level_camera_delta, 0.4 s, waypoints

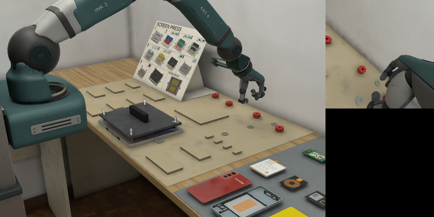R 285 481 1263, 1 100 1, 86 -1 50, 18, tips 17 23 107, 17 70 107, 6 43 74. Base. Camera 568, -1 36 93, 100 3 0

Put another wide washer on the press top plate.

R569525507500504499499t499501500i500500500m500500500 B500500500
